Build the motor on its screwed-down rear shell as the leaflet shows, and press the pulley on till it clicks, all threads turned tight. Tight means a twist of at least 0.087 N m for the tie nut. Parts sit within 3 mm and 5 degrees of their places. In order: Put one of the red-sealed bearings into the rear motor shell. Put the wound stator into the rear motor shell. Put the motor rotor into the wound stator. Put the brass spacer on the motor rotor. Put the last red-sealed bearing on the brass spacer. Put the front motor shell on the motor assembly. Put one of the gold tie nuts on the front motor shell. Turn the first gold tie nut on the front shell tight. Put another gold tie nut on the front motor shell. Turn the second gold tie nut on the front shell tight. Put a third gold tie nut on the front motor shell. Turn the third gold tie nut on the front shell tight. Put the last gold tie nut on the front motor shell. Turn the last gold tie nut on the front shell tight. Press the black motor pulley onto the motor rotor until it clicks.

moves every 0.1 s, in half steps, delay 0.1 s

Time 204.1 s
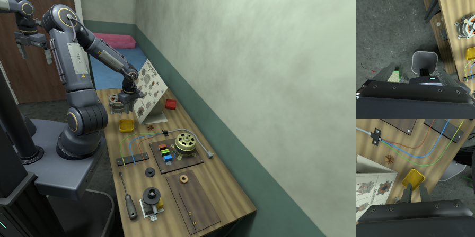C538 R460661451499600500444500417020e406552424 L342616473500600500600500491110e310540403

R568498412499478498500
R568498412499476498500
R566498413499476498500
R566498413499478498500
R569498411499476498500
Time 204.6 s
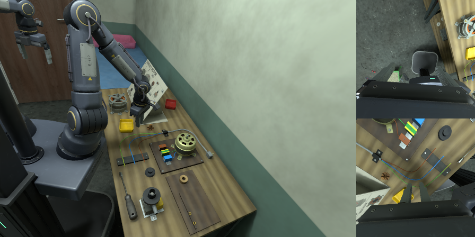C538 R478661427500600500464500407020e428543417 L342616473500600500600500491110e310540403

R568498412500476500500
R568498412499478498500
R568498412499478498500
R568498409499476498500
R568496412499476498500
